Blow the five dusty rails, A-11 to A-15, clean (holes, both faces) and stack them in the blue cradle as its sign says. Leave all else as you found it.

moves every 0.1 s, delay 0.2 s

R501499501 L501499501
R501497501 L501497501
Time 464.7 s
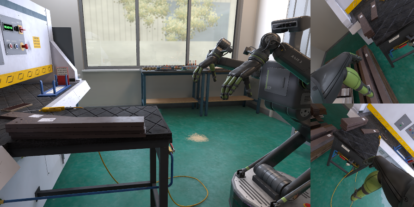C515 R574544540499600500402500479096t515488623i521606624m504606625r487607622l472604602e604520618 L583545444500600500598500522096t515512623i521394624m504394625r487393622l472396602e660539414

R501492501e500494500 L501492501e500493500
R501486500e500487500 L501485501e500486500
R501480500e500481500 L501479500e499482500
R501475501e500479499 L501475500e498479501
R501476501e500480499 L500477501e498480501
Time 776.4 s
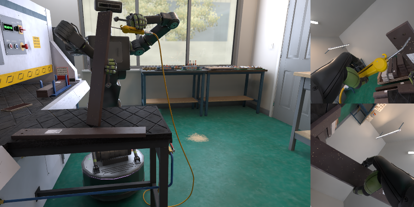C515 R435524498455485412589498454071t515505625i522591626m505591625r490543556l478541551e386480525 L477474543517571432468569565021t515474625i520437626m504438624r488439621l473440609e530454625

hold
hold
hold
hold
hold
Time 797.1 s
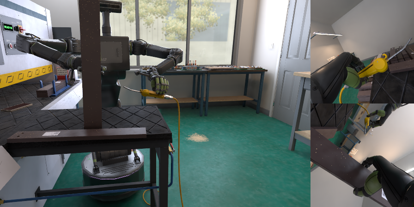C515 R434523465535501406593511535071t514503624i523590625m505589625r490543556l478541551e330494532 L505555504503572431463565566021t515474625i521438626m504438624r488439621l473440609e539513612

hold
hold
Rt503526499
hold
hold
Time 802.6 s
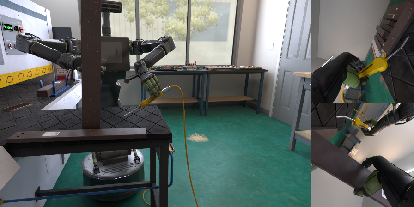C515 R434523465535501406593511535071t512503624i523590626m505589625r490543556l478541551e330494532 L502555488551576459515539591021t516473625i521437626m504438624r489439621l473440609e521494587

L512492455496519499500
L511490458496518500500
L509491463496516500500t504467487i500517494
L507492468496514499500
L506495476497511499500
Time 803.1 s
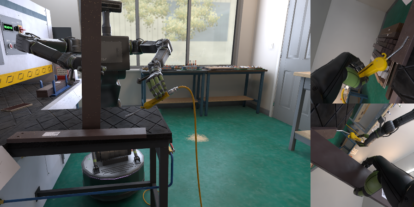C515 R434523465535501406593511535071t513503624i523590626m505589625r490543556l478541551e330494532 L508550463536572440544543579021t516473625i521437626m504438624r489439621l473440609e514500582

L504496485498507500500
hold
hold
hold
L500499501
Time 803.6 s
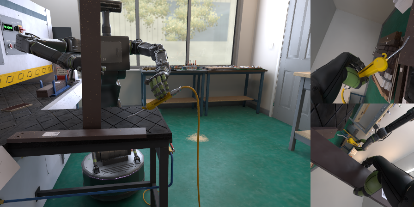C515 R434523465535501406593511535071t513503624i523590626m505589625r490543556l478541551e330494532 L509549456529570435554544572021t516473625i522437626m504438624r489439621l473440609e505506577

hold
Rt507533497
hold
hold
hold
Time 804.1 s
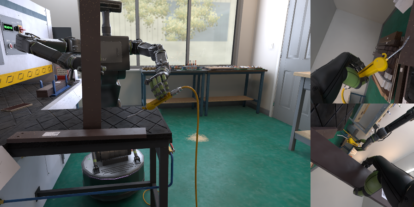C515 R434523465535501406593511535071t514503624i523590626m505589625r490543556l478541551e330494532 L509549455529570435554544572021t516473625i522437626m504438624r489439621l473440609e505507577

Lt503466487
hold
hold
hold
hold
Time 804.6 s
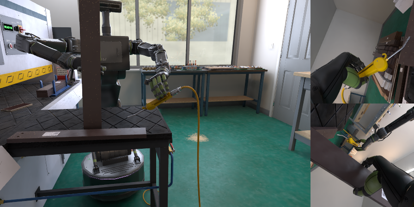C515 R434523465535501406593511535071t514503624i523590626m505589625r490543556l478541551e330494532 L509549455530570435554544572021t515473625i522437626m504437624r489439621l473440609e505507577

hold
hold
hold
hold
L500496502
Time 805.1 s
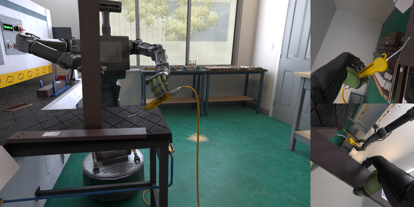C515 R434523465535501406593511535071t515503624i523590626m505589625r490543556l478541551e330494532 L509549455530570435554544572021t515473625i522437626m504437624r489439621l473440609e505507577

L500494503
L501490503499500501500
Rt504533497 L502488503
L502486503499500502500
L501485503499500502500
L502484503
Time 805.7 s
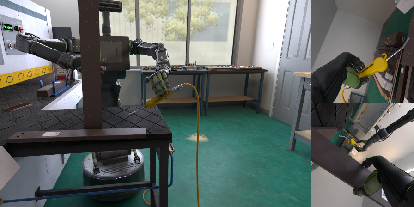C515 R434523465535501406593511535071t514503624i523590626m505589625r490543556l478541551e330494532 L510546456529570434553545571021t515473625i522437626m504437624r489439621l473440609e507503578

L502485503499500501500
L501485503498500501500
L501485503498500502500
L502485503
L502485503499501501500
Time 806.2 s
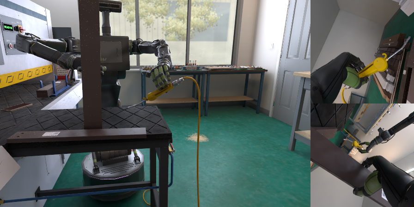C515 R434523465535501406593511535071t514503624i523590626m505589625r490543556l478541551e330494532 L511538457527569433553548570021t515473625i522437626m504437624r489439621l473440609e511499579

L501485503499501501500
L501485503499500501500
L502485503499500501500
L502485503499500502500
L501485503499500502500
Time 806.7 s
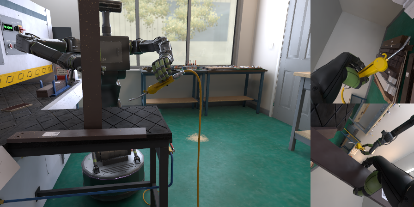C515 R434523465535501406593511535071t514503624i523590626m505589625r490543556l478541551e330494532 L511531457525568431552550569021t515473625i522437626m504437624r489439621l473440609e513494581

L501485503499500501500
L502486503499500501500
L502485503498500502500
Rt503533497m501486498 L502485503
L502486503499500501500
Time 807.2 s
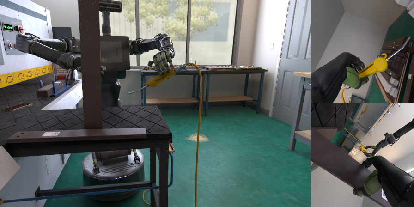C515 R434523465535501406593511535071t514503624i523590626m505589625r490543556l478541551e330494532 L512523458523568430551553568021t515473625i522437626m504437624r489439621l473440609e514490582

L502485502499500502500
L502486502499500502500
L502486503498500502500
L502486503
Rt504534496 L503485503499500502500
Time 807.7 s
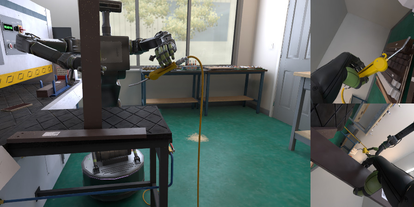C515 R434523465535501406593511535071t514503624i523590626m505589625r490543556l478541551e330494532 L514517459521567428550556566021t515473625i522437626m504437624r489439621l473440609e515487584

L502485503499500502500
L502486503
L502486502498500502500
L502486502
Rt503533497 L503487503499500502500
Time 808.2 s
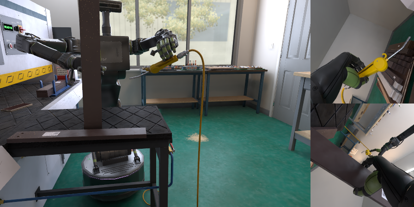C515 R434523465535501406593511535071t514503624i523590626m505589625r490543556l478541551e330494532 L515509460519566427549558565021t515473625i522437626m504437624r489439621l473440609e516483585

L502485503499500502500
L502486503
L502486503499500502500t503467487i498518494
L501486503498500502500
L502486502
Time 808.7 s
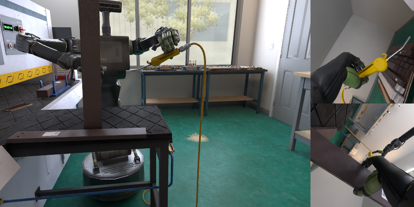C515 R434523465535501406593511535071t514503624i523590626m505589625r490543556l478541551e330494532 L516503460516565426547561564021t515473625i522437626m504437624r489439621l473440609e516480586

L502487502499500501500
Rt504534496 L501490502
L500493502499499501500
hold
hold
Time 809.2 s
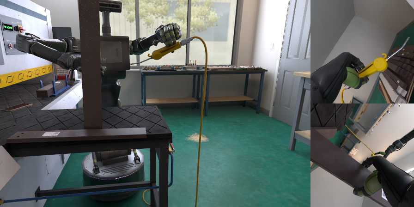C515 R434523465535501406593510535071t514503624i523590626m505589625r490543556l478541551e330494532 L517497461515564425546563562021t515473625i520437626m504438624r488439621l473440609e516478586

hold
hold
Rt503533497
hold
hold
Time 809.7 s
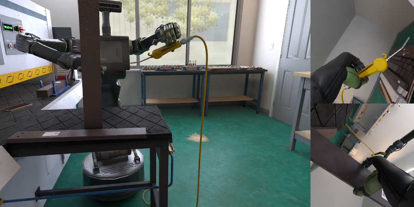C515 R434523465535501406593511535071t514503624i523590626m505589625r490543556l478541551e330494532 L517497461515564424546564562021t515473625i520437626m504438624r488439621l473440609e516478587

hold
hold
hold
Rt503534496
hold
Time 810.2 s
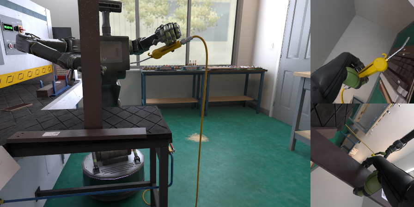C515 R434523465535501406593510535071t514503624i523590626m505589625r490543556l478541551e330494532 L517497461515564424546564562021t515473625i520437626m504438624r488439621l473440609e516478587

hold
L500497502500500501500
L500495502499500501500
L500492503498500501500
L501490503498500502500
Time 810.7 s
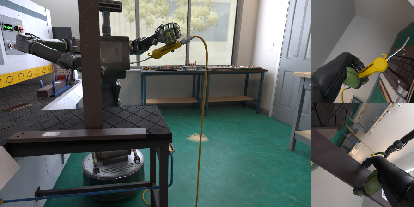C515 R434523465535501406593510535071t514503624i523590626m505589625r490543556l478541551e330494532 L517496461514564424545564562021t515473625i520437626m504438624r488439621l473440609e516478587

L502488503498500503500
Rt502533497 L502487503
L502487503498500502500
L501487502498501502500
L501489502498500502500
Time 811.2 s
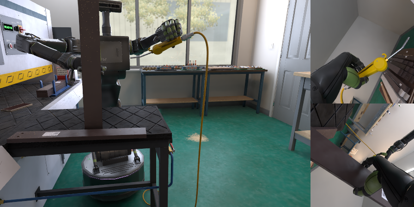C515 R434523465535501406593510535071t514503624i523590626m505589625r490543556l478541551e330494532 L518491461512562422543567560021t515473625i520437626m504438624r488439621l473440609e517477588

Rt502534496m501485498 L501488503498500502500
L501488503498500503500
L502487503498500503500
L501488503498500502500
L501488503498500502500
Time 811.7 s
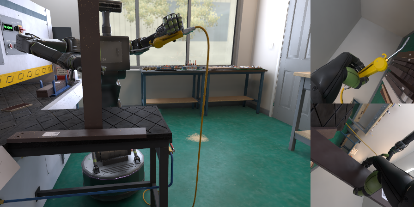C515 R434523465535501406593510535071t514503624i523590626m506589625r490543556l478541551e330494532 L519486462509560420541571558021t515473625i520437626m504438624r488439621l473440609e518476588

L501488502498500502500
L502488502498500502500
L501488503498500503500
L501488503498500503500
L501487503497500502500t502467487
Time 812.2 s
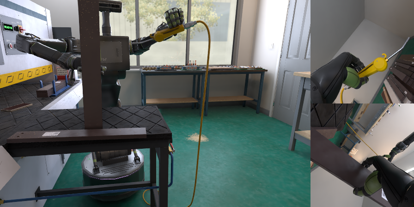C515 R434523465535502406593510535071t514503624i523590626m506589625r490543556l478541551e329494532 L520480462507557418538574555021t515473625i520437626m504438624r488439621l473440609e518476589

L501488503497500502500
L501490503498500502500
L501490502499500502500
L500490502499500502500
L500492502
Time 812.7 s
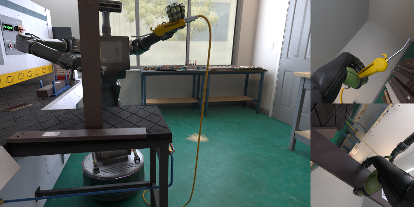C515 R434523465535502406593510535071t514503624i523590626m506589625r490543556l478541551e329494532 L521475463504554416536578552021t514474625i520437626m504437624r488439621l473440609e518475589

L500492502499500501500
L500492502499500502500
L500492502499500502500
L500493502
L499493502499500501500
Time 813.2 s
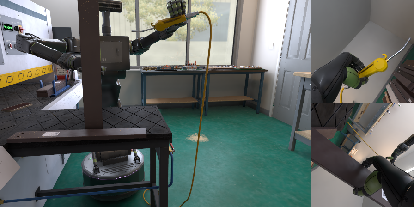C515 R434523465535502406593510535071t514503624i523590626m506589625r490543556l478541551e329494532 L522471463502553415533579551021t514474625i520437626m504437624r488439621l473440609e517474589

L500493502499500502500
L501492502499500502500
L500492502499499502500
L499492502
L500492503499500501500
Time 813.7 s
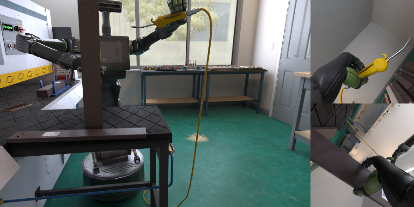C515 R434523465535502406593510535071t514503624i523590626m506589625r490543556l478541551e329494532 L522467463501552415532581550021t514474625i520437626m504437624r488439621l473440609e516473588

L500492503498500501500
L501493502499500502500
L501493502499500502500
L500492502499500502500
L499492502
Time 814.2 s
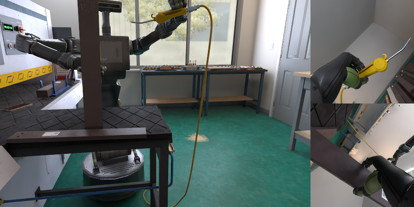C515 R434523465535502406593510535071t514503624i523590626m506589625r490543556l478541551e329494532 L522464463500551414529582549021t514474625i520437626m504437624r488439621l473440609e515473588

Rt501533496i501487500 L499492502499500501500t504467487r500505498
L500492503499500501500
L500493503499500502500
L500492502
L500492502499500502500
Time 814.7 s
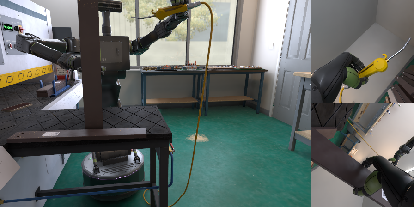C515 R434523465535501406593510535071t514503624i523590626m506589625r490543556l478541551e329494532 L523461464498550413528584547021t514474625i520437626m504437624r488439621l473440609e514472588

L499492502
Rt500532497m500486498 L500493502499499502500
L500493502
L500493503499500501500
L499494503499500501500
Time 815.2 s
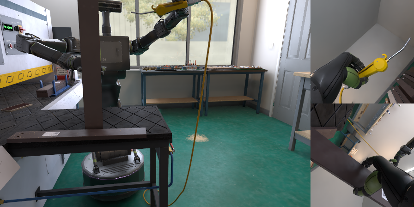C515 R434523465535501406593510535071t514503624i523590626m505589625r490543556l478541551e329494532 L523457464497548413525585546021t514474625i520437626m504438624r488439621l473440609e513471587

L499496502
hold
Rt501533496
hold
hold
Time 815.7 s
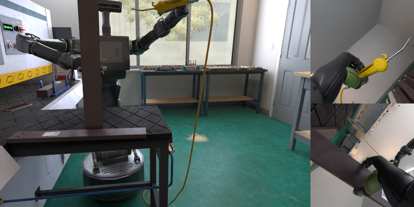C515 R434523465535502406593510535071t514503624i523590626m505589625r490543556l478541551e329494532 L523456464497548412524586546021t514474625i520437626m504438624r488439621l473440609e513471587

hold
hold
L500498506499497500500
L501497512497494500500t504473491i500514495m500506498r501503499
Rt500531497 L501495520496491499500t503479493i500511496m500504498
L501495525495488499500t503482495i500509497r500502499
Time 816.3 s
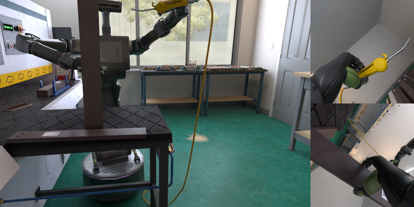C515 R434523465535502406593510535071t514504624i523590626m505589625r490543556l478541551e329494532 L523456465499547412523586545021t514474625i520437626m504437624r488439621l473440609e518470591

L500494528495486498500t502485496i500507498m500502499r500501500
L500494530494484498500t502486497i500506499m500501500
L500493531494483498500t503487498i500505499e518514519
L500493531494483497500t503488498i500504499e513509516
Rt502532497 L499493525495486498500m500501500r500502499e507505510
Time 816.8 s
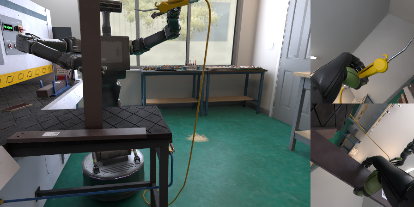C515 R434523465535502406593510535071t513504624i524590626m505590625r490543556l478541551e330494532 L526453479523537410514590541025t514476625i521437626m503436625r488437622l473440609e532476606

L500496516496490499500t502486498e503503504
L500498508498495499500t501487497
Lr500501499
Lt500486497i500505499
Rt504533497i499486500m501485498 L499499501500500500500m501502499
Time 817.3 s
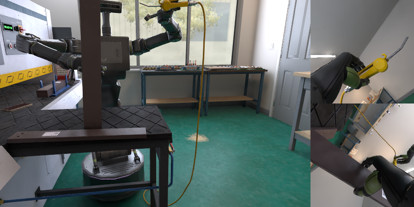C515 R434523465535502406593510535071t512504624i524590626m505590625r490543556l478541551e330494532 L527450488541530414509592537029t516480626i521435626m503435625r488436621l473440609e535477609

L499499501r500501500
Lr500501500
hold
Rt504534496m500484498 Lt499486498
hold
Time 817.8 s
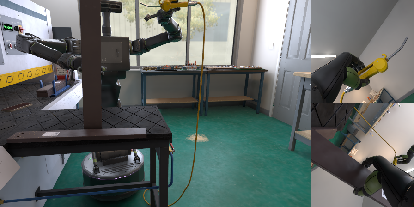C515 R434523465535502406593511535071t513504624i523590626m505590625r490543556l478541551e330494532 L527450488541530414509592537030t516480625i521435627m504435625r488435622l473440609e535477609

hold
hold
R501498502 L500500504500499499500
R501492502 L501501508500498499500
R501484502501500500500 L504503515500496498500
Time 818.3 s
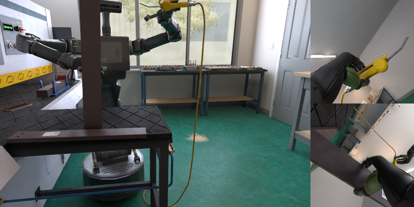C515 R434523465535502406593511535071t513504624i523590626m505590625r490543556l478541551e330494532 L527451488541530414509592537031t516480626i521435627m504435625r488435622l473440609e535477609

R501476500501501499500 L506505522499493497500
R500477498503504497500t499532496 L507506527499492497500
R500482495506507496500t498531497m500485498 L508508529499491497500
R501488491508509494500t498530497i499486500m500486498e514482496 L509509528500491496500
R501491488510511492500t497529497i499487500e515483496 L508509527500491496500
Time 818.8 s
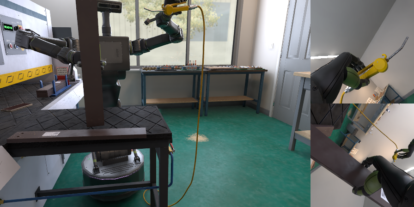C515 R434516464532506405594507532071t517504625i524591626m506590625r490543556l478541551e331486532 L530454498552528419509592537031t516480626i521435627m504435625r488435622l473440609e539480616

R500493488511512492500 L508509527500491496500
R499492489511513492500t497528497 L508509527500491496500
R498492491511513492500m500487498 L508509529500490496500e505503514
R497494493511512492500i499488500 L508509530499490496500e504502513
R496495494511512492500e509497497 L509509530499490496500
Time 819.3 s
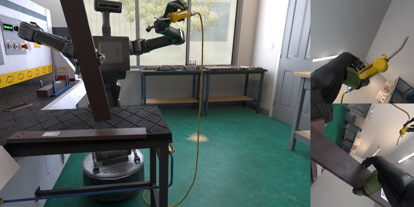C515 R434513457513521403599489511071t516504625i524591626m506590625r490543556l478541551e338477530 L535459513566523429509592538030t516480626i521435627m504435625r488435622l473440609e543483625

R495495495511512492500 L509510530500490496500
R495496496511512492500t498527498e507498498 L508510528500490496500
R495495498511512492500e506500498 L508509527500491496500
R495498501511512492500e506499498 L508508525500492497500
R494500503511512492500e507496499 L507506524499492497500
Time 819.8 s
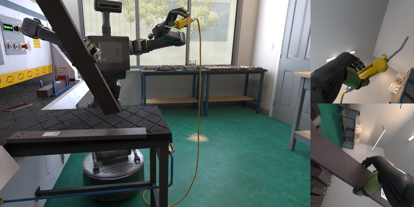C515 R431512453497541409595474485071t515504624i525591625m507590625r490543556l478541551e342476530 L541465528580517442509592539030t516480626i521435627m504435625r488435622l473440609e545486633

R494500504511512492500t499530497i498487500m499486498e507495499 L506506522499492497500
R494501506511512492500t499531497m499485498e507496499 L505507520500493497500
R495501507511512492500e507496499 L505505518500494498500
R495503510511512492500e506497499 L505505517500495498500t498486497
R496504513511512492500e506497499 L504503515500495498500
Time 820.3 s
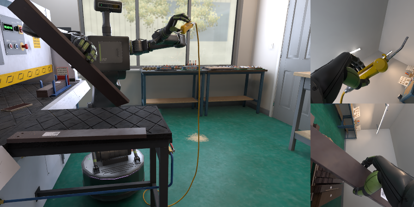C515 R428514455485561422584466458071t515504625i524591625m506590625r490543556l478541551e344474529 L545470540588512454508592539030t516480626i521435627m504435625r488435622l473440609e546488639

R496505515511512492500e506498499 L503503512500495498500
R496505516511512492500e506499499 L502502511500496498500
R497505517511512492500e505499499 L502502510500497499500
R498506520511512493500e506498499 L501501508499498499500
R499506522511512493500e506498499 L500500506499498499500
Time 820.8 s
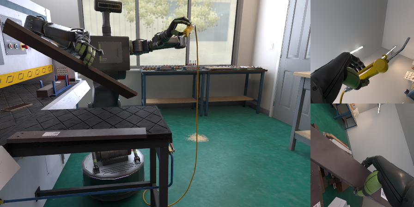C515 R426519463481578441567466433071t514504624i524591625m506590625r490543556l478541551e346473529 L548472547592509461508591540030t514480625i521435626m504435625r488435622l473440609e547490642

R501506524511512492500e506498499 L500500504
R502507527512512492500
R503507528512512492500
R504507529511512492500
R506506531511512492500
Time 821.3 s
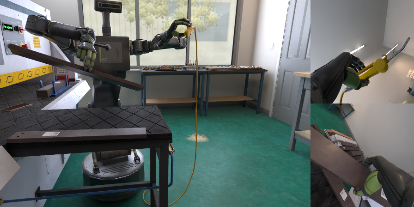C515 R427524476483592464545474414071t514504624i524591625m506590625r490543556l478541551e349473528 L549473549593508463508592539030t514480625i521435626m504435625r488435622l473440609e547490643

R508505534511512492500t502531497
R510504535511512492500e513497498
R510505536512512493500e513497498
R509504533511511493500e512499498 Lt500486498
R508503528509509494500e510501498
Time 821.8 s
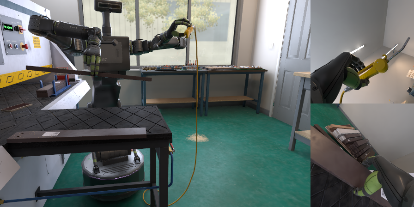C515 R432529494492599487521488403071t514504624i524591625m506590625r490543556l478541551e354472527 L548473549593508463508592539030t514480625i521435626m504435625r488435622l473440609e547490643

R506501520506506496500e508500499
R503500513504504498500e505501499
R500498506e502500500
Re501499500
hold
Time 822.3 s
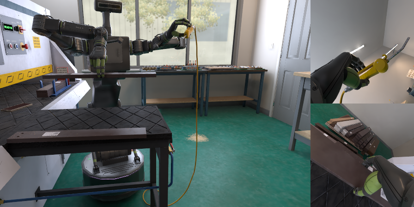C515 R436531506500600500508500400071t514504624i524591625m506590625r490543556l478541551e357473527 L549473549593508463508592539030t515480626i521435626m504435625r488435622l473440609e547490643

L498498501
hold
B499500496
B496499490
R498497501500500499500 B493498482
